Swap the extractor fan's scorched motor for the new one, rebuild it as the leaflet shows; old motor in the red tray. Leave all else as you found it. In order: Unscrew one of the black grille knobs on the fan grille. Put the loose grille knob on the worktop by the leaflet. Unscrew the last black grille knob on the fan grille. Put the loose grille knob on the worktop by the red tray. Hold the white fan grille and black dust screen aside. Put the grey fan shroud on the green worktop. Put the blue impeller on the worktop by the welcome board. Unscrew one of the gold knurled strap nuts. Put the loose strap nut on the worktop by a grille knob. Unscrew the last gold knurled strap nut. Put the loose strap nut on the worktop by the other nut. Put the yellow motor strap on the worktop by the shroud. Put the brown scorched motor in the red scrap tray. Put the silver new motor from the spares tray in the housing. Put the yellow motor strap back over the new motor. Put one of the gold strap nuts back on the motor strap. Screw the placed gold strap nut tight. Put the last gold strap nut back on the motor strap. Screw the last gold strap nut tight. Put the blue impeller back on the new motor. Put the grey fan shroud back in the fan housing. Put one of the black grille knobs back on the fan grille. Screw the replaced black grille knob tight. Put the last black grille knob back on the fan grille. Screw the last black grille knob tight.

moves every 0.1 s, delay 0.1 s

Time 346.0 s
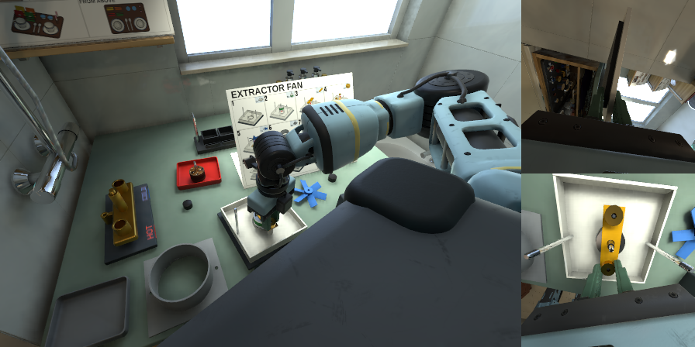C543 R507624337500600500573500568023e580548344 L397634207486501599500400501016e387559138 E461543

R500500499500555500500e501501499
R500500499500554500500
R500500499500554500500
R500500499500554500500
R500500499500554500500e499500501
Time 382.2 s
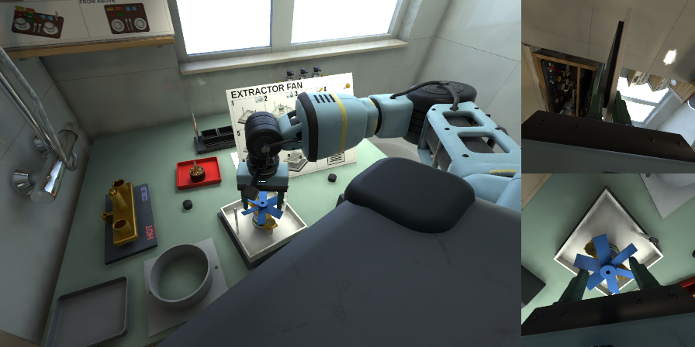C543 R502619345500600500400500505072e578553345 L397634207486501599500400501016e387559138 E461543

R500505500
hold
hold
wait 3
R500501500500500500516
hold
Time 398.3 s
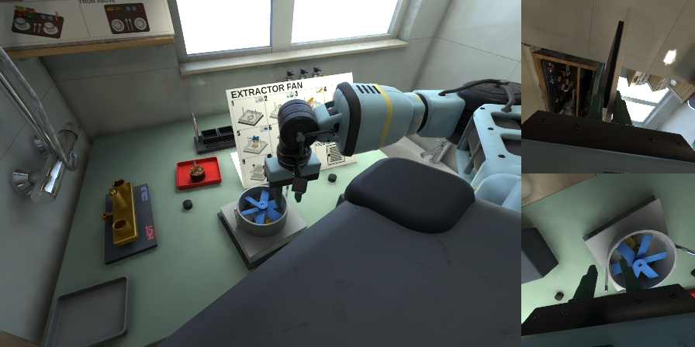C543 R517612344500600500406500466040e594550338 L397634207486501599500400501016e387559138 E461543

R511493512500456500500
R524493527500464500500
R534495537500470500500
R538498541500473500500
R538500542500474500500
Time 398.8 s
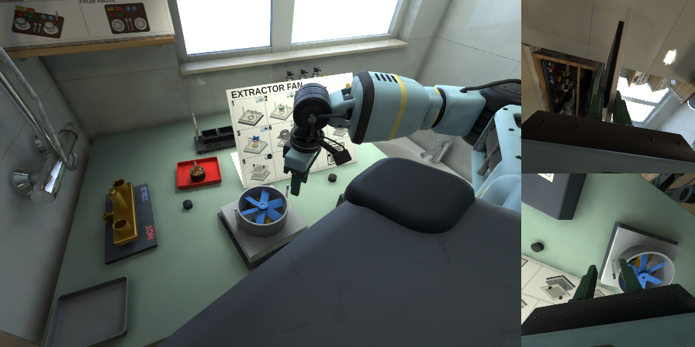C543 R526608354500600500455500411040e601548334 L397634207486501599500400500016e387559138 E461543

R537500541500474500500
R537501540500474500500
R538501541500473500500
R537508540501472500500
R534518537501470500500
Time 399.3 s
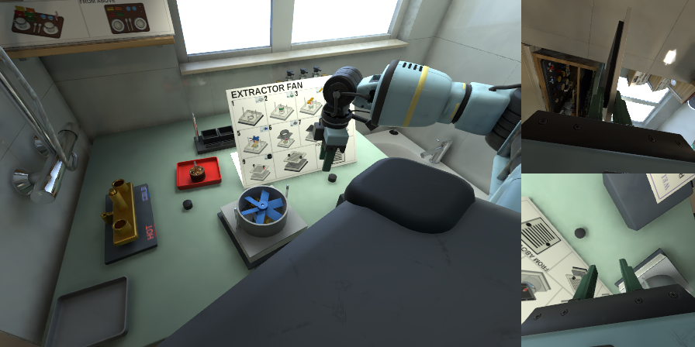C543 R547608377499600499502499400040e607548329 L397634207486501599500400500016e387559138 E461543

R527530529501474499500
R517538519501481499500e493503506
R508535509500487500500
R502523503501493500500
R500514500501497500500
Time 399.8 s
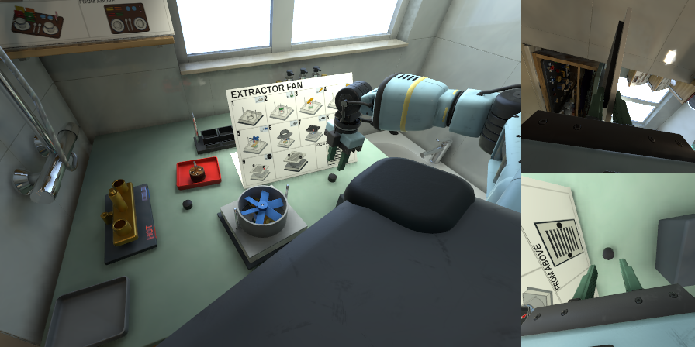C543 R559623390500600500541500409040e604550331 L397634207486501599500400501016e387559138 E461543

hold
R500501500
hold
hold
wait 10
R500506499500498500500
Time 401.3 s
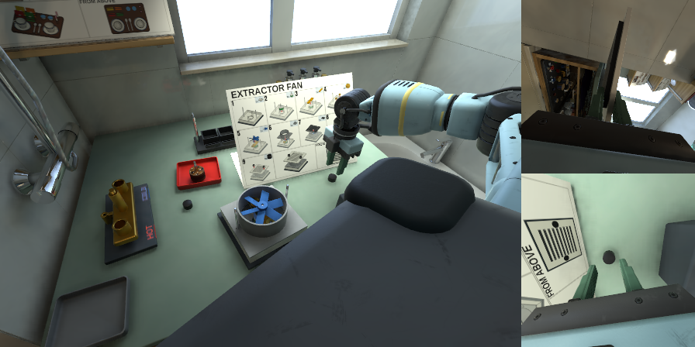C543 R559626390500600500544501410040e604550331 L397634207486501599500400501016e387559138 E461543

R501513499500497500500
R501520499
R501524499
R501520500
R500513500500500500500
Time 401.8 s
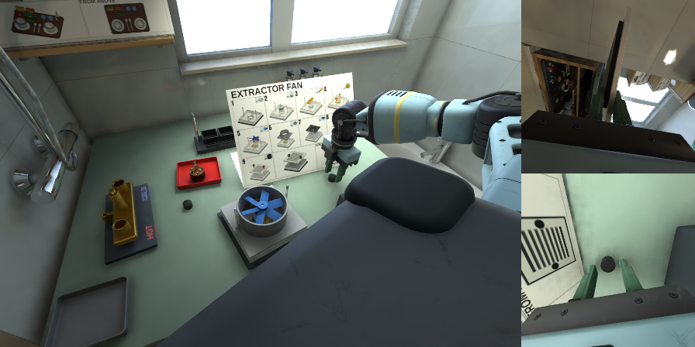C543 R559635390500600500546500411040e603552332 L397634207486501599500400501016e387559138 E461543

R500506500
R500503500
hold
hold
R500499500500500500460
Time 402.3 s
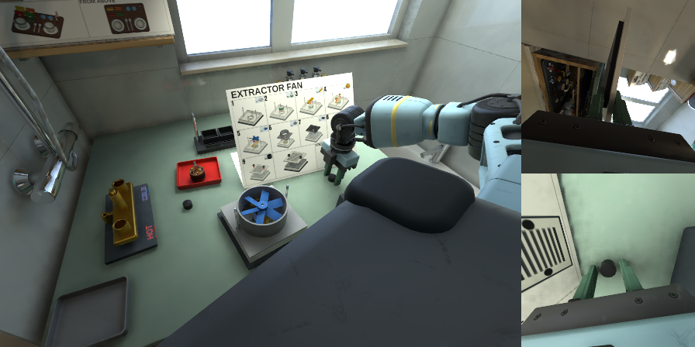C543 R559638390500600500546500411040e602553333 L397634207486501599500400501016e387559138 E461543

hold
hold
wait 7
L500499501
R500496500 L502496506501502500500
R500490500 L505491513501505500500
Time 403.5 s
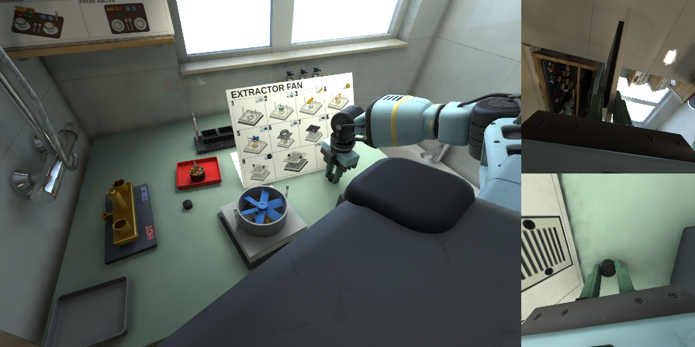C543 R559638390500600500546500411025e602553333 L397634207486501599500400501016e387559138 E461543

R498480498 L509483524501510500500
R494473494 L513476534501514500500
R487476489 L516471540501517500500
R482483485 L518469544501518500500
R484492486 L519468545501519500500
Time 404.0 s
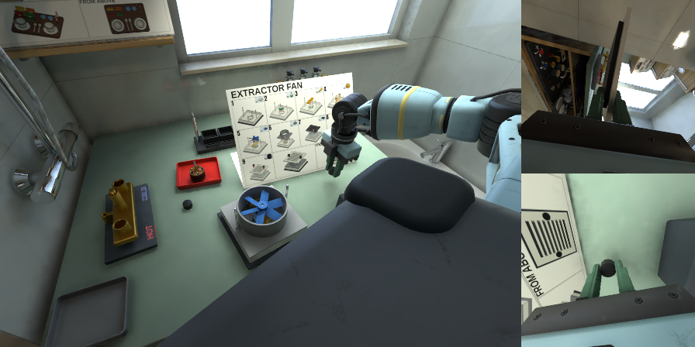C543 R556627387500600501546501411025e604551331 L402625221506501600500400501016e388553136 E461543

R490497491 L518468545501519500500
R495500496 L518468544501519500500
R498500499 L519468544501519500500
L518468543501519500500
R499500500 L517469542501518500500
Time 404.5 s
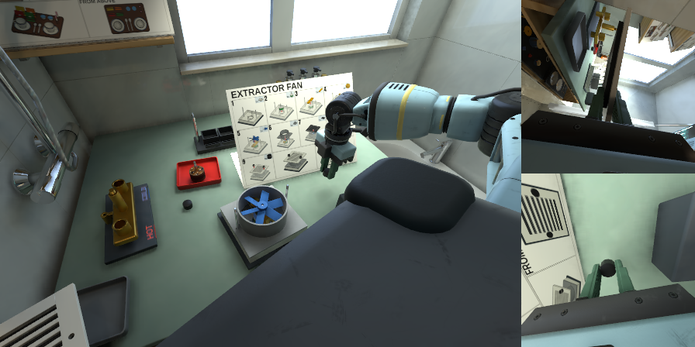C543 R551625383500600500546500411025e605550331 L411608245539501592500400501016e386553139 E461543

L516474535501515499500
R500500500 L514480529501513499500e486507528
L513484526501512499500e484499532
L520486530501509500500e483497539
L529490536e485500544
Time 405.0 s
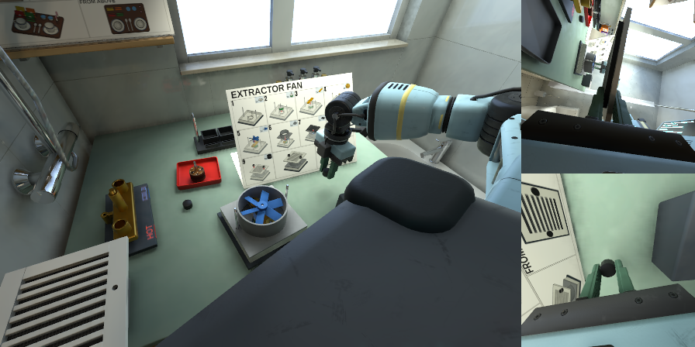C543 R551625383500600500546500411025e604550331 L419596264563500577500400500016e378557154 E461543

L537496538500500499500e488507545
L542502536500498499500e493519542
L543508534500496500500
L543508533500496500500
L542507532501496500500
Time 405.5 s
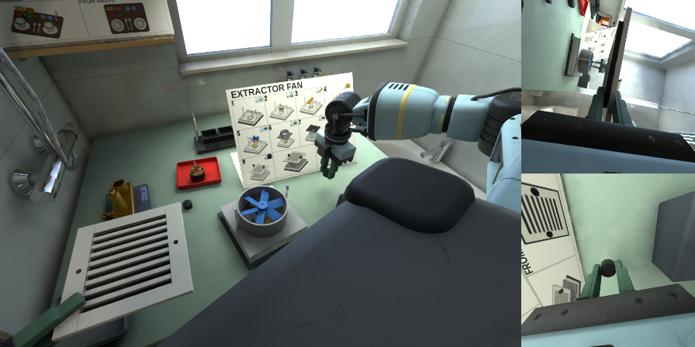C543 R551625383500600500546500411025e605550331 L439594284564501577500400501016e373564176 E461543

L542507531501496500500
L542507531501496500500
L543507532501496500500
L542507533501496500500
L542508534501495499500
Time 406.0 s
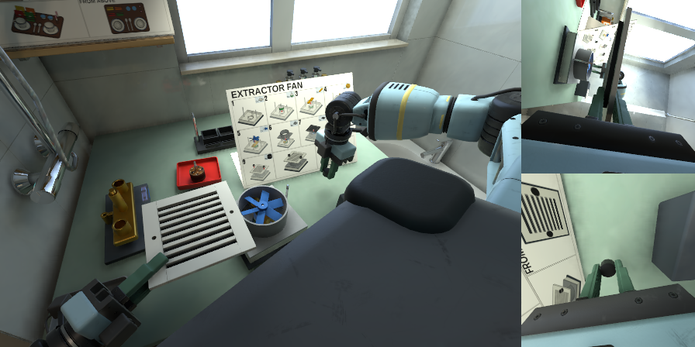C543 R551625383500600500546500411025e605550331 L462598301558501581501400501016e390600190 E461543

L542508534501495499500
L542508534501495500500
L541507533501495500500e566526525
L537507531500496499500e564520520
L530507524500496499500e556513514
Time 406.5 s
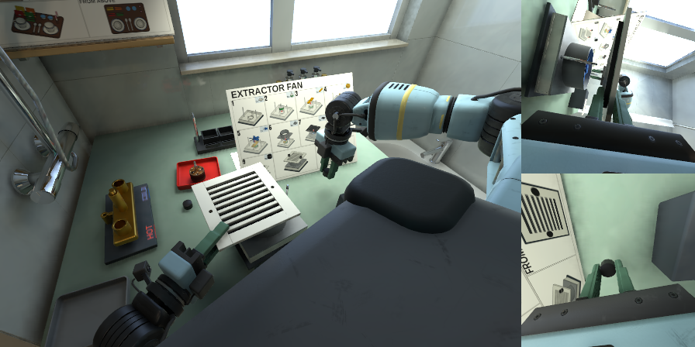C543 R551625383500600500546500411025e605550331 L485602320552500586501400500016e423622205 E461543

L520506516e539508507
L510503508
L503502503
hold
L500500500
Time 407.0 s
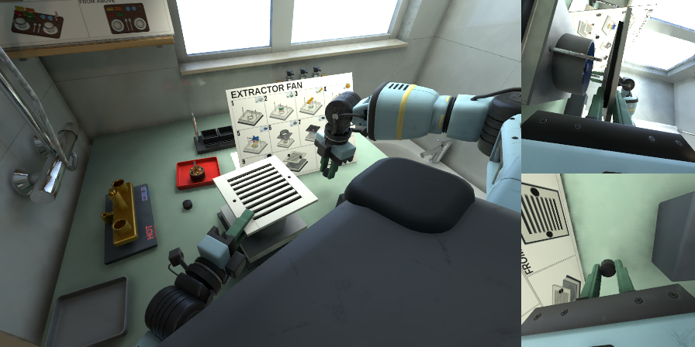C543 R551625383500600500546500411025e605550331 L495604328549501587500400501016e441626210 E461543

hold
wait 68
L500503501501499500500
L499507501
L499509501
L500509500
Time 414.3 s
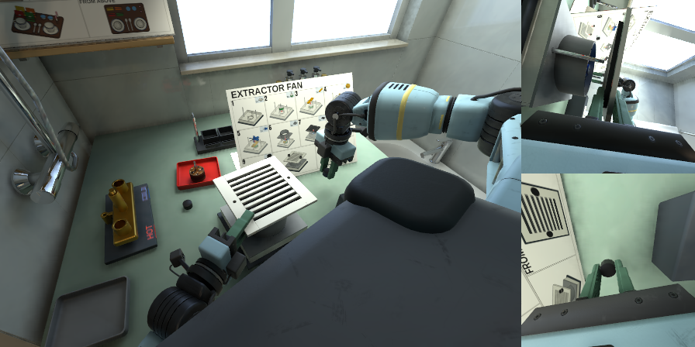C543 R551625383500600500546500411025e605550331 L495606328548500588500400500016e441626210 E461543

L500509500
L500508500e503501497
L499509500e504501497
L500510500500499500500e502501497
L500510500e498500498
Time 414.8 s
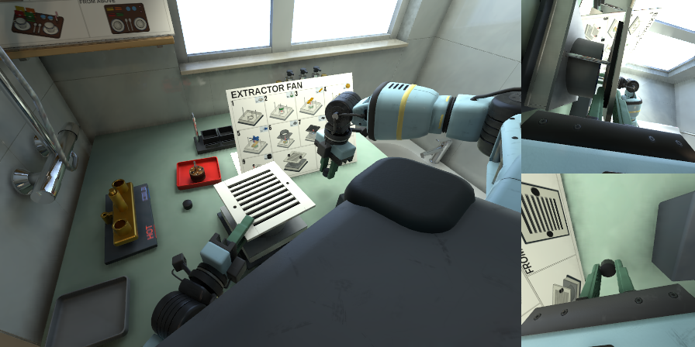C543 R551625383500600500546500411025e604550331 L495611328548500587500400500016e441626209 E461543

L500509500e497500499
L499506501e497500500
hold
hold
hold
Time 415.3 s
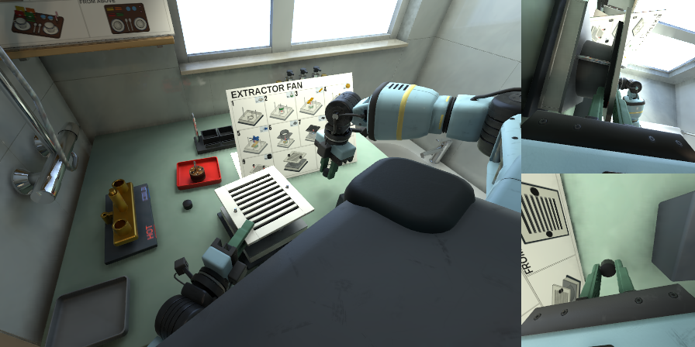C543 R551625383500600500546500411025e605550331 L495614328548500588500400500016e440626209 E461543

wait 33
R497498498500495500500 L500501500500500500529
R493495494500488500500 L499501499
R487489489500477500500 L497500494
R482485485500467500500 L493499487
R478482481499459500500 L486499474
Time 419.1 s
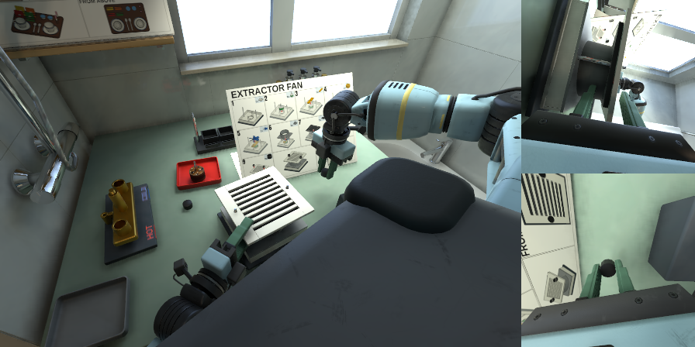C543 R548623380500600500562500421025e605550330 L495615327548500588500400500045e439626207 E461543

R475480479499455500500 L479498464500499500500
R474480478500454500500 L470494461500493500500e507507449
R474479479500453500500 L462489463501487500500e530508442
R475480479499453500500e491494507 L461488466501484500500e543505445
R475480479499453500500 L463489471500485500500
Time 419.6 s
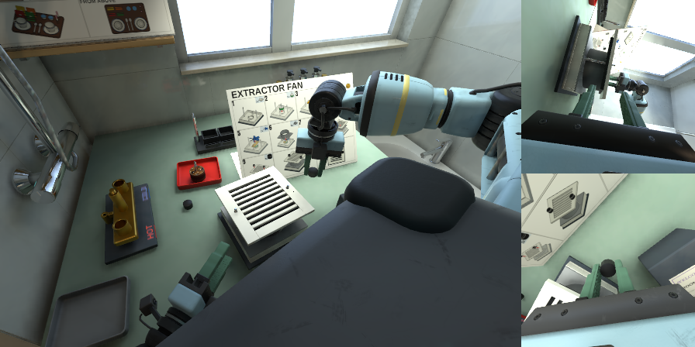C543 R535612370500600501600500492025e603549332 L481612310540500592500400500045e441629186 E461543

R474479479500452500500 L473492480500490500500
R474480479500453500500 L484495490
R476482480499457500500 L493498497
R480484483499463500500 L498499500
R486488488500473500500
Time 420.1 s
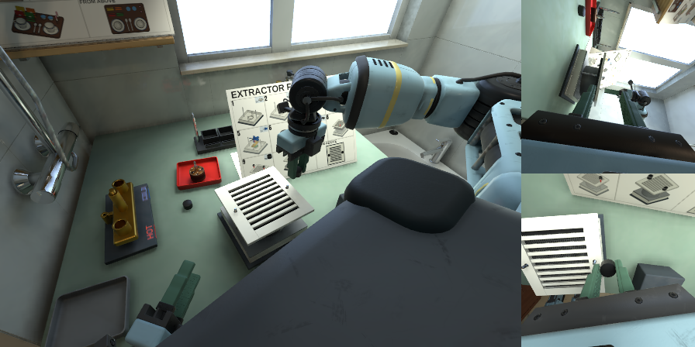C543 R522602358500600500571500570025e596547337 L469609300526501597500400501045e449629172 E461543

R492493493500484500500
R496497497500492500500 L500500500
R498499499
hold
hold
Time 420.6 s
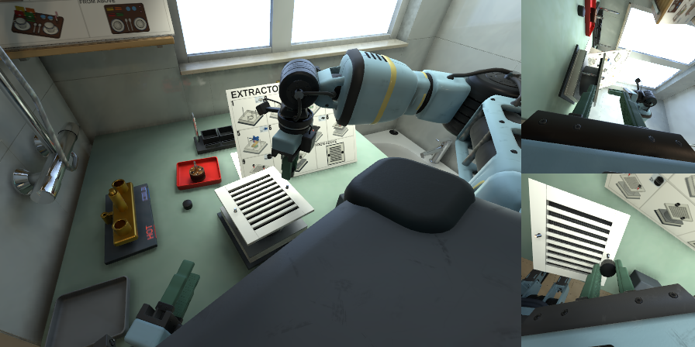C543 R518598354500600500548500588025e593546339 L469609300526500597500400500045e449629172 E461543

R500506500
R500513499
R500518499e500501500
R500519499
R500516500
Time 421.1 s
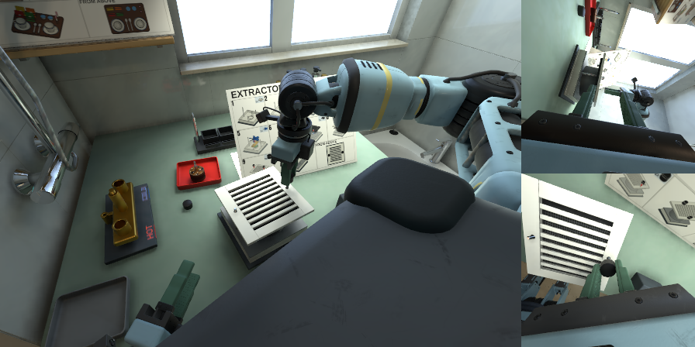C543 R518604354500600500548500588025e593547339 L469609300526500597500400500045e449629172 E461543

R500512500
R500509500
R500508500
hold
R499502499
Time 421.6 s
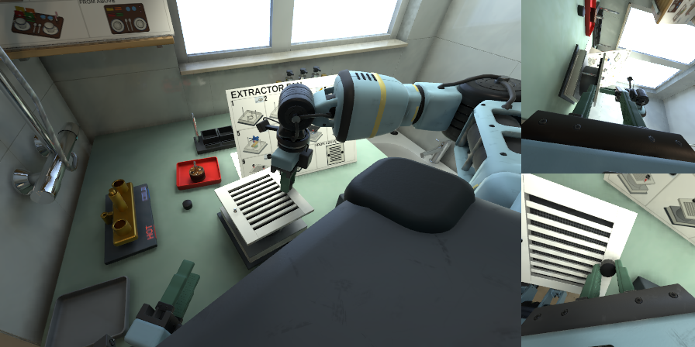C543 R518609354500600500548500588025e593548339 L469609300526500597500400500045e449629172 E461543

hold
hold
R499501499500522500500
R499501499500544500500
R499501499500554501500
R499501499500555500500
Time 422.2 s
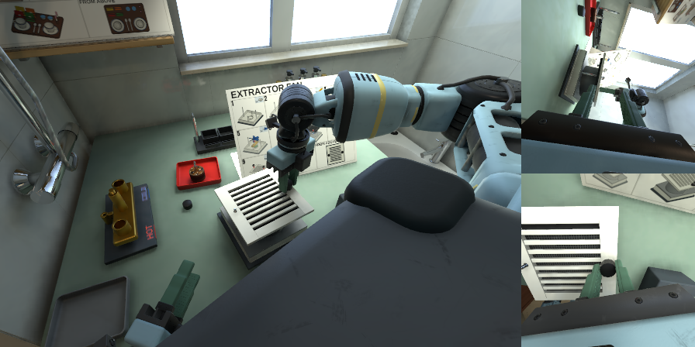C543 R518609354500600500579500561025e593549339 L469609300526500597500400500045e449629172 E461543

R499501499500554500500e500498500
R499501499500554500500
R499501499500555500500
R500501499500555500500
R500501499500555500500
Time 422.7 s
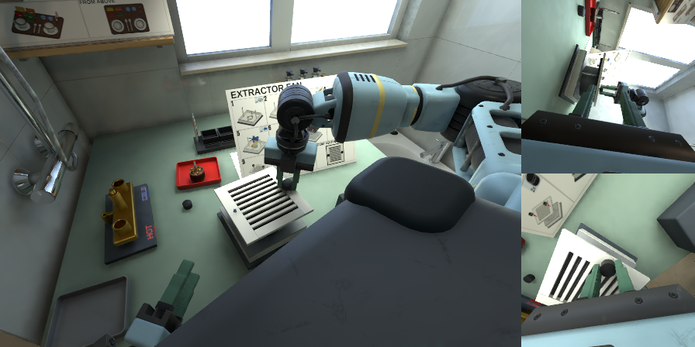C543 R517609355500600500594500465025e592549339 L469609300526500597500400500045e448629172 E461543

R500501499500554500500e501498500
R500501499500555500500
R500501499500555500500
R500501499500555500500
R500501499500554500500
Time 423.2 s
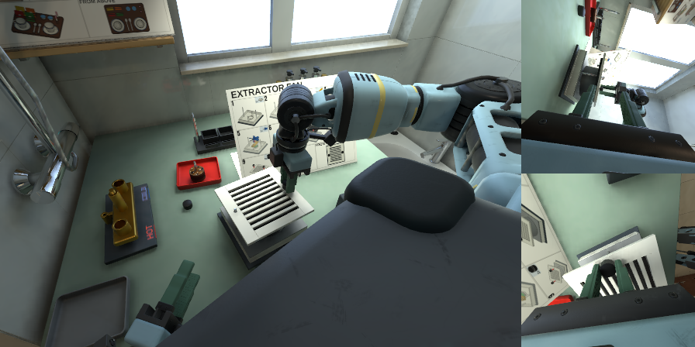C543 R517609354500600500521500402025e593549339 L469609300526500597500400500045e449629172 E461543

R500501499500555500500
R500501499500555500500e501498500
R500501498500555500500
R500501498500554500500
R500501498500554500500
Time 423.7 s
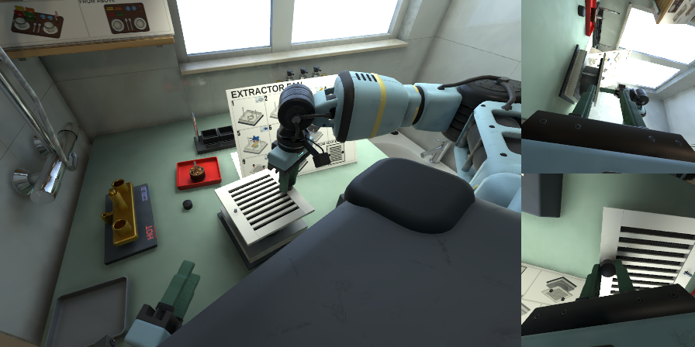C543 R517609354500600500428500430025e593549339 L469609300526500597500400500045e449629172 E461543

R500501498500554500500
R500501498500554500500
R500501498500554500500e500498500
R500501498500555500500
R500501498499555500500
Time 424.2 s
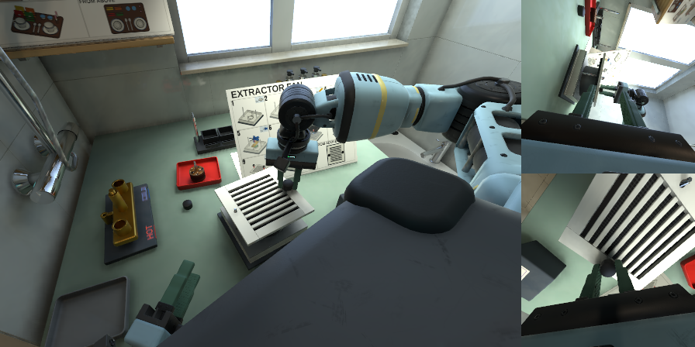C543 R518609355500600501403499523025e593549338 L469609300526500597500400500045e449629172 E461543

R499501498499554500500
R499500498500551500500
R499500498499532500500
R499500498499512500500
hold
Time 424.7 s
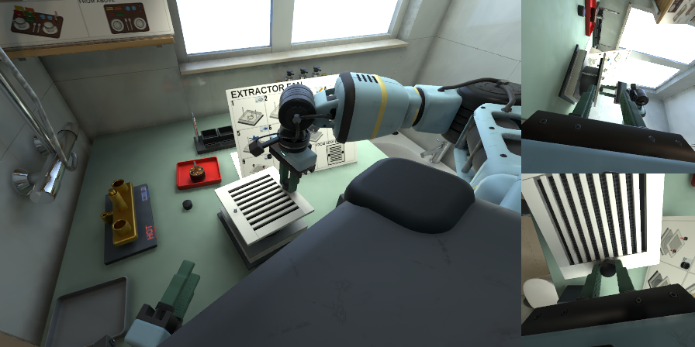C543 R518609354500600500447499585025e593550338 L469609300526500597500400500045e449629172 E461543

hold
R499500498500500500514
hold
hold
R500500500499500500500
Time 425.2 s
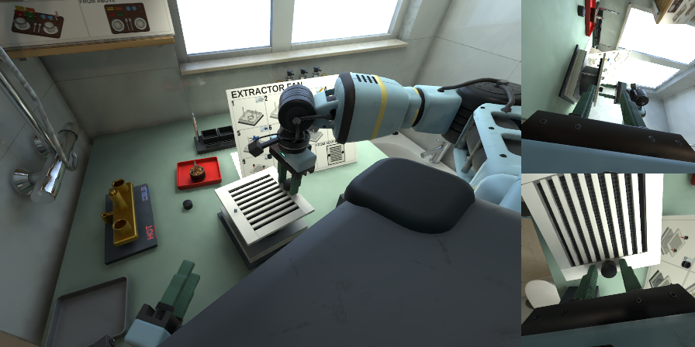C543 R518609354500600501448499585039e593550339 L469609300526500597500400500045e449629172 E461543

R500500500499496500500
R500500500500478500500
R500500500500458500500e500497500
R500501500500448500500
R500500500500446500500
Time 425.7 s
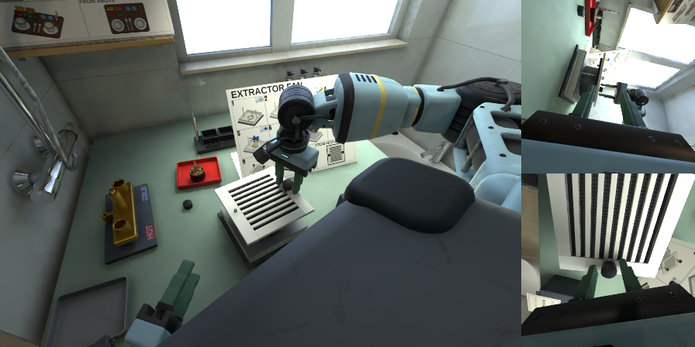C543 R517609354500600500418500557039e593549339 L469609300526500597500400500045e449629172 E461543

R500501500500446500500
R500500500500446500500
R500500500500446500500e500497500
R500500500500446501500
R500499501500446501500
